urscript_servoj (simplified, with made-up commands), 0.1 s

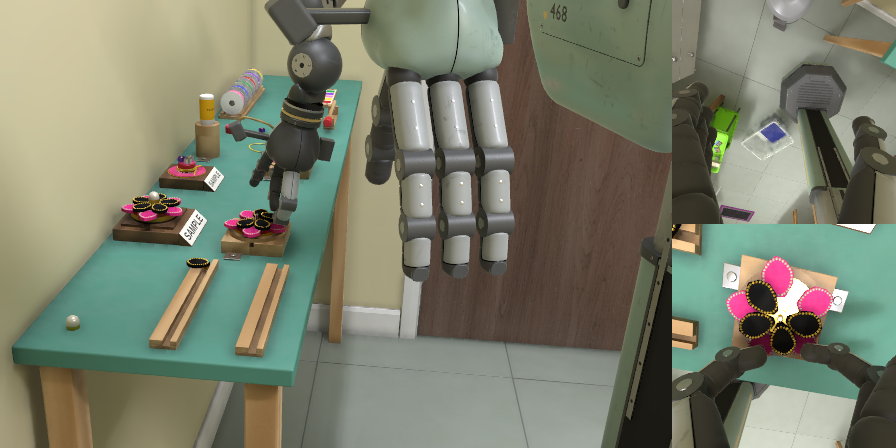R joints 96 78 -123 131 -61 -28 -131, 382 -358 44, 22 -4 -97, -4 -100 3, 28, tips 0 -24 129, 23 102 130, 0 22 131, -23 101 131. L joints -21 137 34 131 -62 34 -108, 404 268 311, 0 0 -100, 0 -100 0, 126, tips 0 76 145, 23 -74 147, 0 -74 147, -23 -74 147. Torso joints 798. Base. Camera 570 704 488, -24 -89 -39, -97 24 4
right: servoj([1.6737, 1.3539, -2.1471, 2.2885, -1.0575, -0.4818, -2.2847])
right: rq_move(199)
right: set_thumb([0.000, -0.024, 0.129])
right: set_index([0.023, 0.102, 0.130])
right: set_middle([0.000, 0.022, 0.131])
right: set_ring([-0.023, 0.101, 0.131])
left: servoj([-0.3621, 2.3900, 0.5977, 2.2793, -1.0734, 0.5965, -1.8782])
left: rq_move(0)
left: set_thumb([0.000, 0.076, 0.145])
left: set_index([0.023, -0.074, 0.147])
left: set_middle([0.000, -0.074, 0.147])
left: set_ring([-0.023, -0.074, 0.147])
set_torso([0.798])
set_base([0.000, 0.000, 0.0000])

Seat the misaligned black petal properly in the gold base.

right: servoj([1.6669, 1.3504, -2.1487, 2.2800, -1.0472, -0.4840, -2.2927])
right: set_thumb([0.000, -0.023, 0.129])
right: set_middle([0.000, 0.021, 0.131])
right: set_ring([-0.023, 0.103, 0.129])
set_base([0.000, 0.000, 0.0002])
